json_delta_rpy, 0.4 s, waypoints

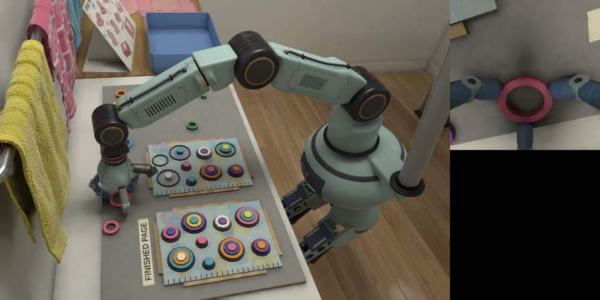R 635 21 19, 0 0 -100, 78 63 1, 53, tips 0 -35 136, 30 18 136, -30 17 136. Base. Camera 638 716 839, -28 -68 -68, -95 30 9

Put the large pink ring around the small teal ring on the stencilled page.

{"arm": {"position": {"x": 0.1, "y": 0.0, "z": -1.5}, "rotation": {"roll": 0.0, "pitch": -0.1, "yaw": 0.0}, "grip": 0.32, "thumb": {"thumb_x": 0.0, "thumb_y": 3.9, "thumb_z": -2.5}, "index": {"index_x": -3.9, "index_y": -2.9, "index_z": -4.0}, "middle": {"middle_x": 3.9, "middle_y": -1.9, "middle_z": -3.0}}, "base": {"forward": -0.1, "left": 0.0, "turn_left": 0.0}}
